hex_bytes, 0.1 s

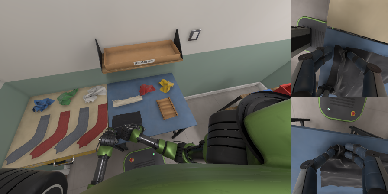R -57 873 197, -4 100 6, -89 -1 -46, 23, tips 0 -20 143, 12 22 145, -12 20 145. L -237 871 162, 3 100 -3, -39 4 92, 37, tips 0 28 145, 12 -26 147, -12 -26 147. Base. Camera 1669, 0 85 53, 100 0 0

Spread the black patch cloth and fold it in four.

7FC7F0800800800800D4A8007028688008BA83C8008C483D8017F1801800800800B5A800800800800800800800800800800800800
